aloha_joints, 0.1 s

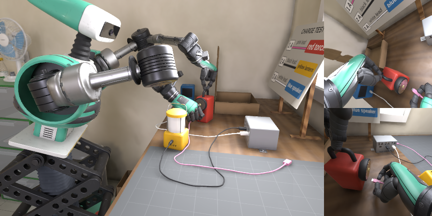R joints 124 11 -108 107 -124 89 -21, 558 54 28, 39 32 -86, 65 -76 1, 1, tips 18 35 107, 18 57 108, 6 45 63, -10 43 56, -22 42 50. L joints 140 28 -109 95 76 -90 79, 615 117 155, -2 20 -98, -94 -33 -5, 0, tips 13 -39 124, 17 -51 124, 7 -44 68, -10 -41 61, -21 -40 55. Torso joints 105. Base. Camera 363 -823 351, 5 95 -29, 100 -6 -1
[2.452, 0.484, -1.897, 1.659, 1.331, -1.567, 1.385, 0.00, 0.013, -0.039, 0.124, 0.017, -0.051, 0.124, 0.007, -0.044, 0.068, -0.010, -0.041, 0.061, -0.021, -0.040, 0.055, 2.157, 0.196, -1.892, 1.864, -2.165, 1.562, -0.361, 0.01, 0.018, 0.035, 0.107, 0.018, 0.057, 0.108, 0.006, 0.045, 0.063, -0.010, 0.043, 0.056, -0.022, 0.042, 0.050, 0.105, 0.000, 0.000, 0.000]

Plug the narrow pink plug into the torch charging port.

[2.436, 0.486, -1.908, 1.663, 1.332, -1.557, 1.390, 0.00, 0.016, -0.041, 0.124, 0.016, -0.054, 0.125, 0.006, -0.044, 0.071, -0.009, -0.041, 0.063, -0.021, -0.040, 0.057, 2.156, 0.193, -1.891, 1.852, -2.164, 1.557, -0.369, 0.00, 0.018, 0.041, 0.104, 0.020, 0.051, 0.104, 0.006, 0.045, 0.063, -0.011, 0.042, 0.056, -0.022, 0.042, 0.051, 0.104, 0.000, 0.000, 0.000]
